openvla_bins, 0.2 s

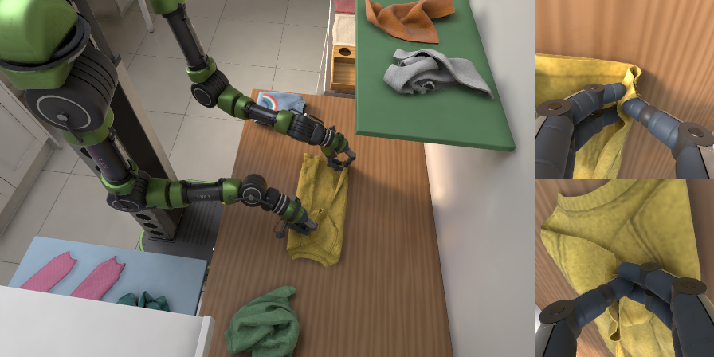R 124 159 988, 49 54 69, -78 -8 62, 0, tips 0 -1 140, 12 2 144, -12 7 145. L 270 -48 1120, 45 54 71, 88 -16 -44, 0, tips 0 7 143, 12 -7 144, -12 -7 144. Base. Camera 1766, 0 -51 -86

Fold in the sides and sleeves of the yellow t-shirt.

128 128 128 128 128 128 0 128 128 128 128 128 128 128 128 128 128 128 129 128 128 128 0 128 128 128 128 128 128 128 128 128 128 128 128
